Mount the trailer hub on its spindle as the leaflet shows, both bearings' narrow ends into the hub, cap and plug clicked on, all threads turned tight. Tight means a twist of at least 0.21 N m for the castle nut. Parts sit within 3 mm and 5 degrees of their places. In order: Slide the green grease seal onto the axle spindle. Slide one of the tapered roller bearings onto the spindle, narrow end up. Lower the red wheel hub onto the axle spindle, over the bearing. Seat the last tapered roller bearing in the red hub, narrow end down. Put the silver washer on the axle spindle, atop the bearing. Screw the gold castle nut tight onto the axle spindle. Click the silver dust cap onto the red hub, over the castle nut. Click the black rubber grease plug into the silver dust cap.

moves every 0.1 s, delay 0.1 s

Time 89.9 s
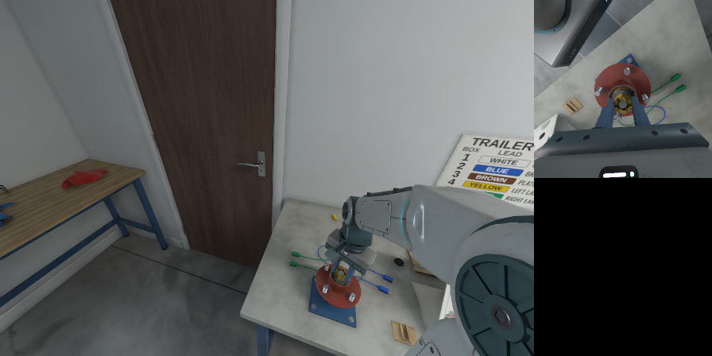C532 R555633331500600500433500574029e542527258

hold
R500500500500504500500
R500500500500524500500
R500500500500546500500
R500500500500558500500
R500500500500560500500
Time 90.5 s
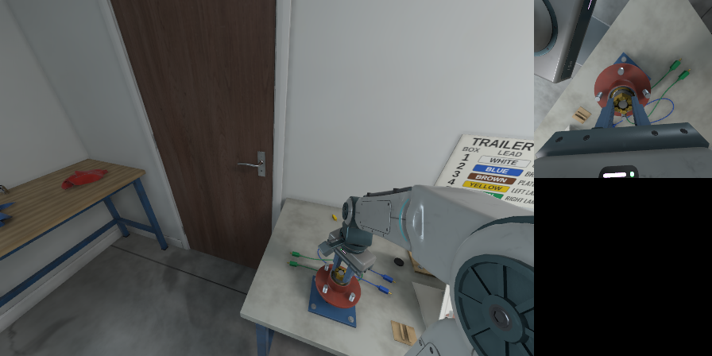C532 R555633331500600500461500592029e542527258

R500500500499560500500
R500500500499559500500
R500500500499559500500
R500500500499560500500
R500500500499560500500
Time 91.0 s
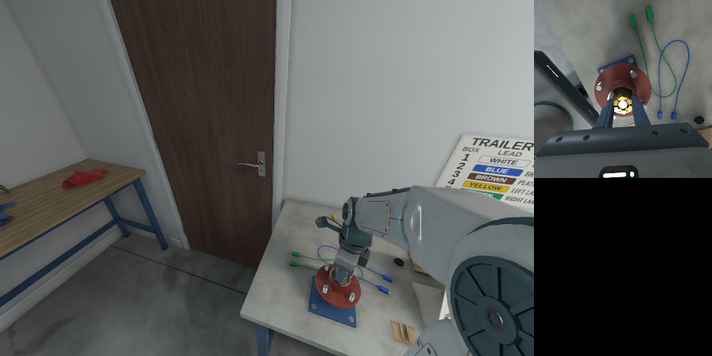C532 R555633331500600501563499577029e542527258

R500500500499560501500
R500500500499560501500
R500500501499559501500
R500500501499559501500
R500499501499560501500
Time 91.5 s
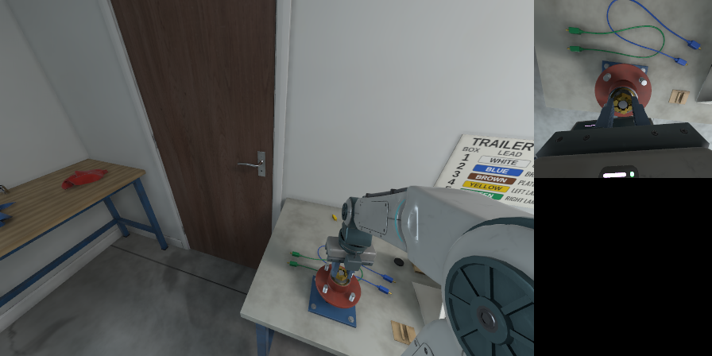C532 R555633331501600500598499479029e541527258

R500499501500560501500e495500502
R501499501500560501500
R501499500500560501500
R501499500500560501500
R501499500500560501500
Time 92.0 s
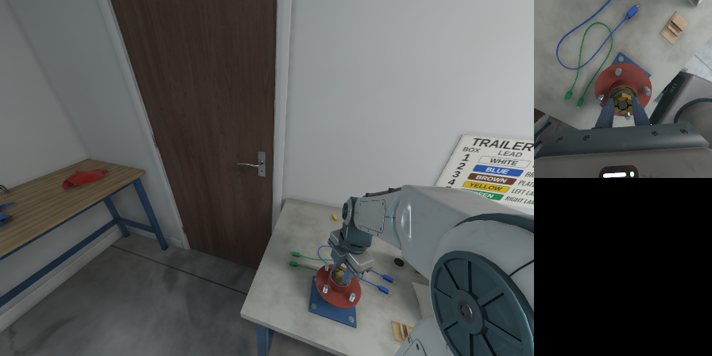C532 R555633330500600500527500404029e539527259

R501499500499560500500
R501499500499559500500
R501499500500559501500
R501499500500560501500
R501499500499556501500
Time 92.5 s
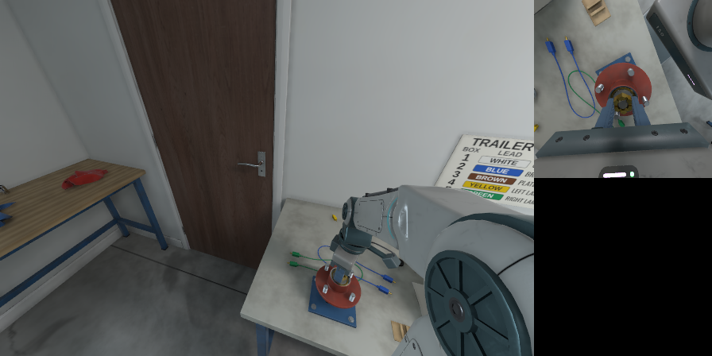C532 R555633331500600500427500431029e538527259

R500499500499536500500
hold
hold
hold
hold
